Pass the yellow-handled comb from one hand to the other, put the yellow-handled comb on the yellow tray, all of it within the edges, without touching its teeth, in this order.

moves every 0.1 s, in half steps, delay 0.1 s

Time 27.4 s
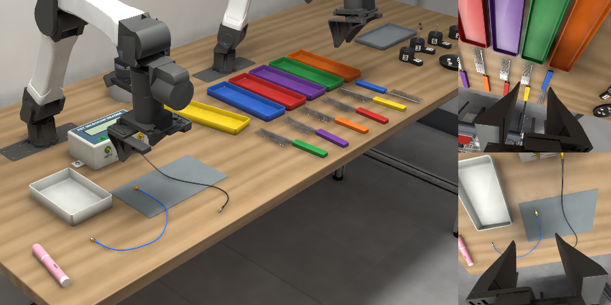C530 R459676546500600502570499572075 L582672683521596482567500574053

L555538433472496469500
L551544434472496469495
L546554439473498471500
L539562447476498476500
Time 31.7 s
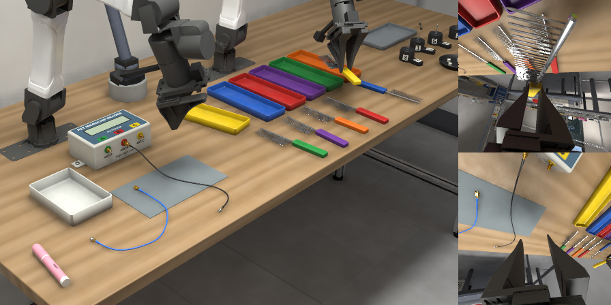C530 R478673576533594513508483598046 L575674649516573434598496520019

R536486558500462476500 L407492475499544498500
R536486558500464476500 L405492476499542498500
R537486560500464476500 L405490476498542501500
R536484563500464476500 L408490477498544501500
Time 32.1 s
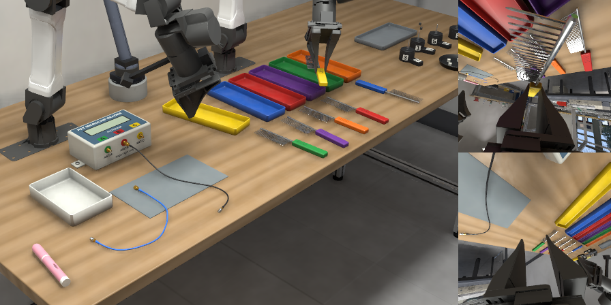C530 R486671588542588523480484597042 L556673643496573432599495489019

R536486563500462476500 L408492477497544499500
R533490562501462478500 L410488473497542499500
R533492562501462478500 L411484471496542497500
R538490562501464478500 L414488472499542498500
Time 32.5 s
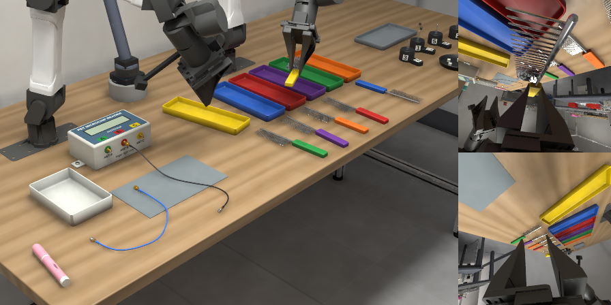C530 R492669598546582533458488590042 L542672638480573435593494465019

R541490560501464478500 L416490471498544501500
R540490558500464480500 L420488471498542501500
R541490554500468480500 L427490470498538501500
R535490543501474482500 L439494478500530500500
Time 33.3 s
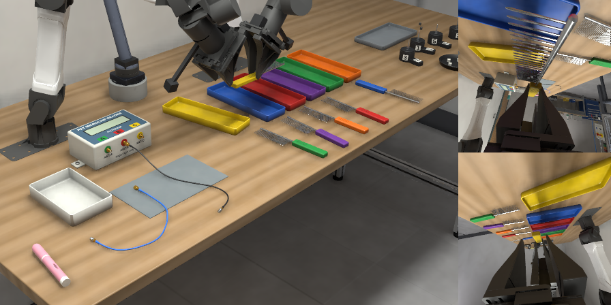C530 R502666615548573549428500570042 L517671631456574450571494430019

hold
hold
R519502518500500496500
R528508527501502497500
R536516534502504499500
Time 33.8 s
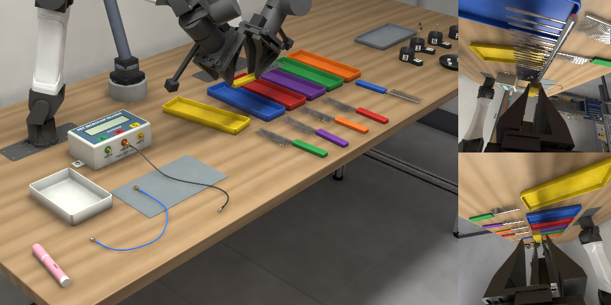C530 R503666617548572549429500570042 L517671630455574450570494429019

R538520533500504500500
R537518531
R532514525
R523508516
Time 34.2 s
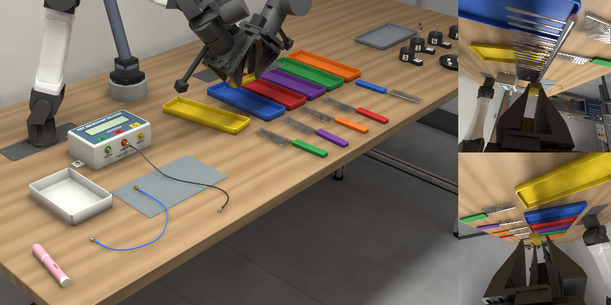C530 R507670622548573549430499571042 L517671630455574450570494429019

R517502508
hold
R512500503499502498460
R511502504499502498460
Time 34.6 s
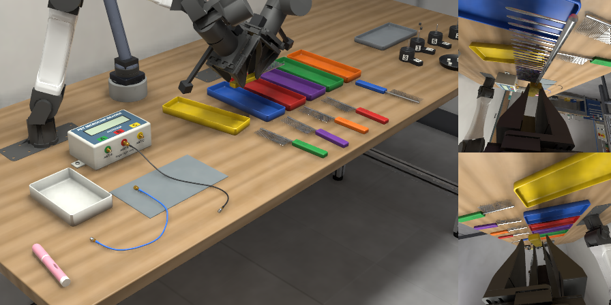C530 R509671623548573549430499571042 L517671630455574450570494429019

R511500504501502497462
hold
hold
hold
L494496496498502501523
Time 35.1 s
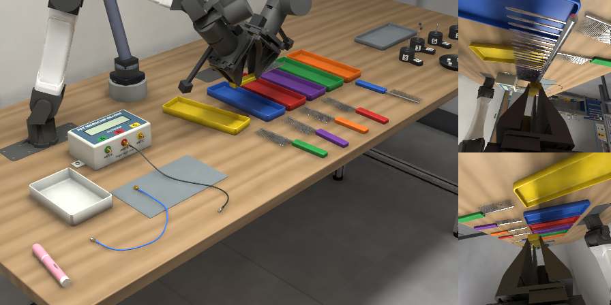C530 R509671624549573549430499571019 L517671630456574450570494429019

hold
hold
hold
L500488500
L507472506
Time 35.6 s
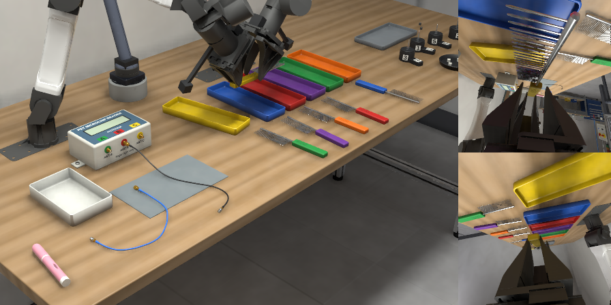C530 R509671624548573549430499571019 L517671630456574450570494429042

R506498504499504498500 L515454513496500500500
R498496505500510500500 L525442521
R486494509500516504500 L532448531496490500500
R473490513501526511500 L538462535497476499500
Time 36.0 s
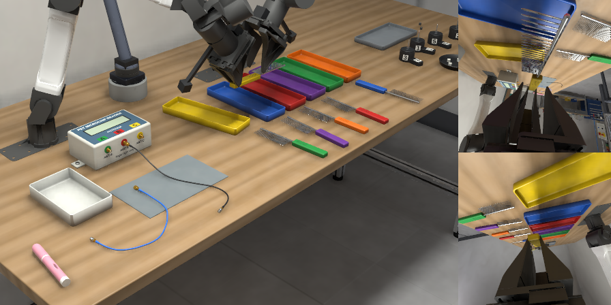C530 R508672624549574546433498574019 L521665634456574450571494430042

R470484516501532513500 L545476539497466499500
R468482517502534514500 L550486545497462499500
R471482514501536513500 L557496551500462500500
R472480515500538513500 L563498550502460499500
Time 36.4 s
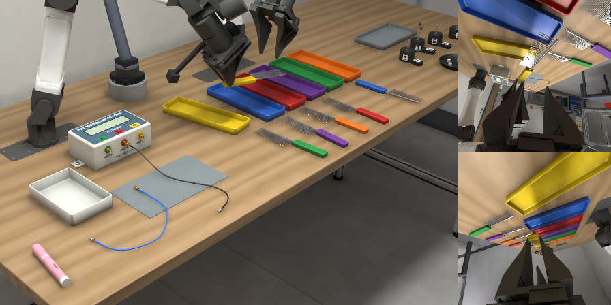C530 R503671626549579536451491586019 L530660642468574440585494447042

R474478514501538513500 L561498546501462497500
R473480517502536514500 L557498546499464498500
R477478517501536513500 L547498540499468498500
R478480519500536513500 L538498529499476498500
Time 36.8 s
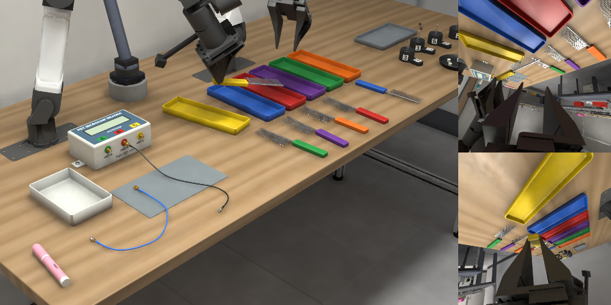C530 R497671629546586524475486596019 L541660651483574435595494469042

R478484519500538515500 L524498518499484498500
R476490520500538515500
R478496519499538518500
R475500518499536518500 L506500504
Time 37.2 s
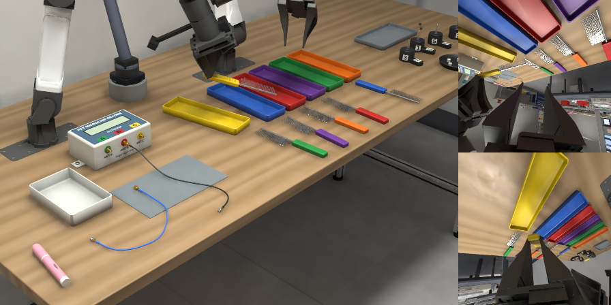C530 R492669632541590513502485599019 L545660653488574434597495476042

R475496518499538518500
R475492518499538518500
R478488519499538518500
R477486517499536518500
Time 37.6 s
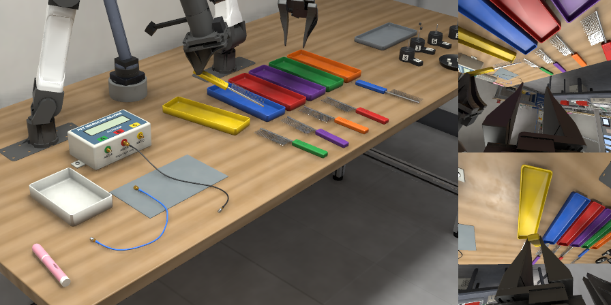C530 R486669636531595504529486595019 L545660653488574434597495477042

R477486517497536517500
R479488516497534517500
R481486516500528513500
R482482513499520507500
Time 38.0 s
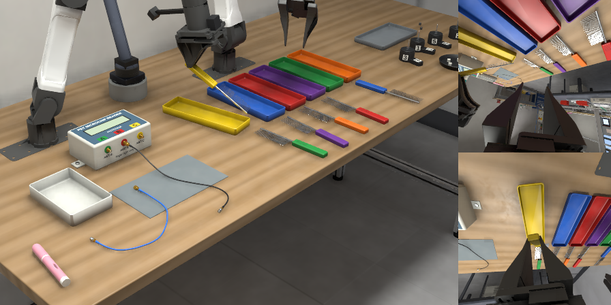C530 R482667638521598498549491587019 L545660653488574434597495477042

R485484511499512503500
R493490508
hold
hold
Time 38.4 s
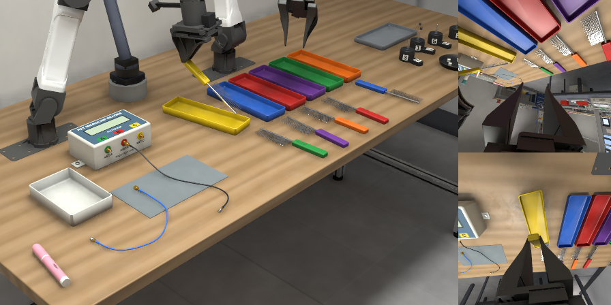C530 R479665640517599497557493582019 L545660653488574434597495477042

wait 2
R499508498501498497508
R497524495503496496500
R496538495503496496500
R497538499
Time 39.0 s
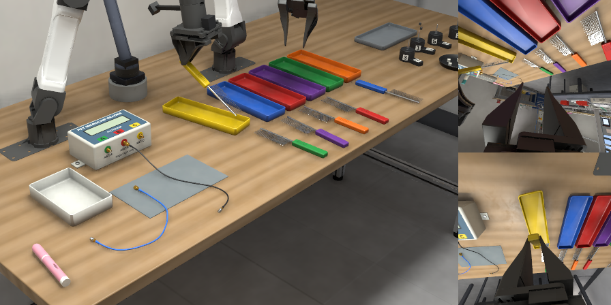C530 R479669640517599497556493582019 L545660653488574434597495477042

R495538504
R490540511504502494500
R483544517
R477550522
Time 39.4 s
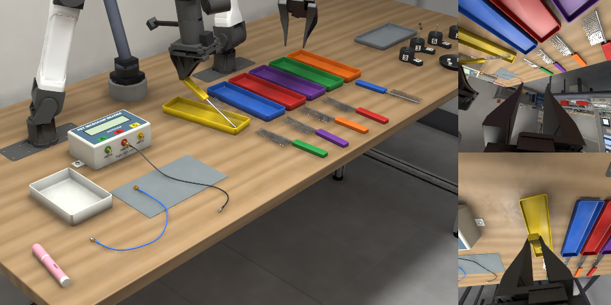C530 R478677640518598498556492582019 L545660653488574434597495477042

R478552519
R481548516
R485546511500500500500
R486548509499500503500
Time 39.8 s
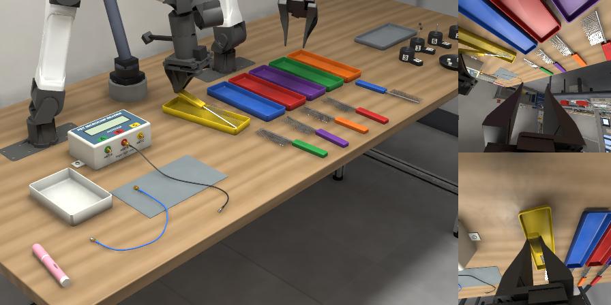C530 R474688644518598498556491582020 L545660653488574434597495477042

R487548506
R487554506
R489556505
R489552505
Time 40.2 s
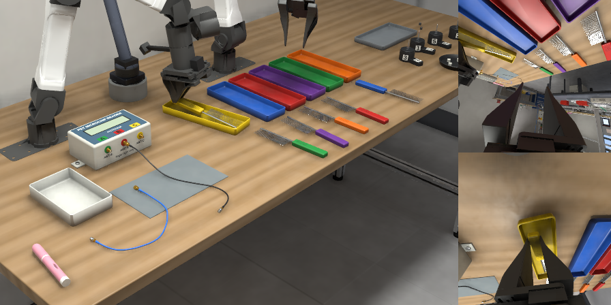C530 R473696645519598499556490582020 L545660653488574434597495477042

R490536502
hold
hold
R491520500498500505511
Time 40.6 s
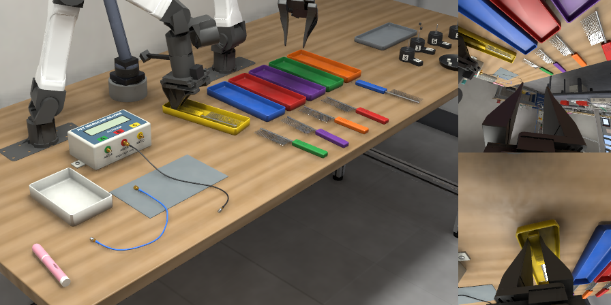C530 R473699646519598499556490582019 L545660653488574434597495477042

R494520501
hold
hold
R497496504500500500500
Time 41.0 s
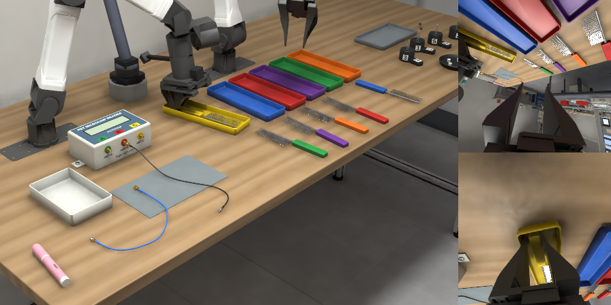C530 R472700645518598498556491582030 L545660653488574434597495477042

R503468505501500497500
R503438507502500495500
R503414507
R496404502503500492540
R484408490504500494540
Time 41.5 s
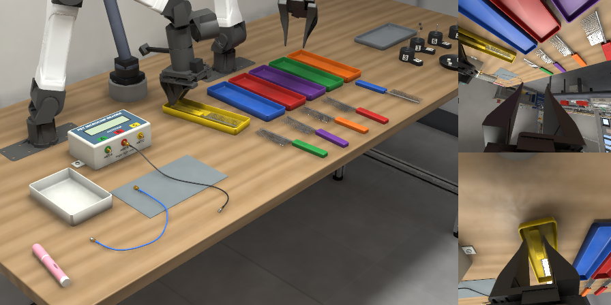C530 R472690645518598498556491582034 L545660653488574434597495477042

R468412478503500496530
R457414469501498497500
R461422469
R468438475
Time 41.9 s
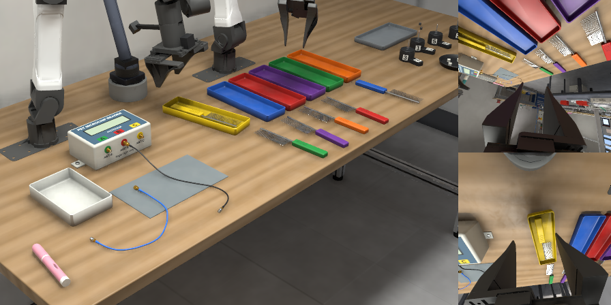C530 R466675641519598499555490583075 L545660653488574434597495477042

R480460485
R489476492
hold
hold
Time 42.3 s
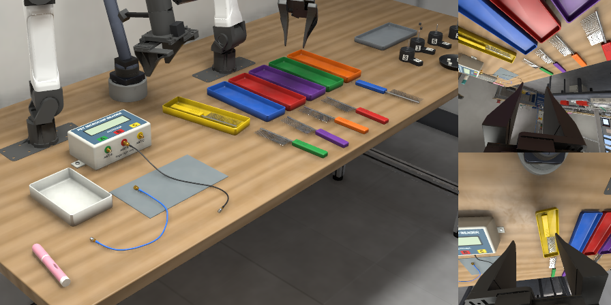C530 R462670639519598499555490583075 L545660653488574434597495477042

hold
hold
hold
hold
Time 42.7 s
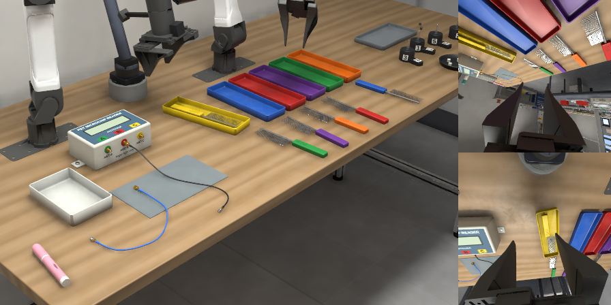C530 R462670639519598499556490583075 L545660653488574434597495477042

hold
hold
hold
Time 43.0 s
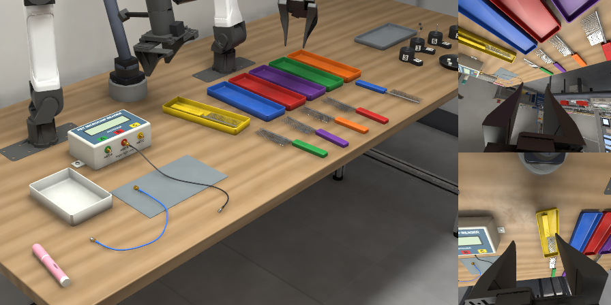C530 R462670639519598499556490583075 L545660653488574434597495477042

hold
hold
hold
hold
hold
hold
hold
hold
hold
hold
hold
hold
hold
hold
hold
hold
hold
hold
hold
hold
hold
hold
hold
hold
hold
hold
hold
hold
hold
hold
hold
hold
hold
hold
hold
hold
hold
hold
hold
hold
hold
hold
hold
hold
hold
hold
hold
hold
hold
hold
hold
hold
hold
hold
hold
hold
hold
hold
hold
hold
hold
hold
hold
hold
hold
hold
hold
hold
R498488496
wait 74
done
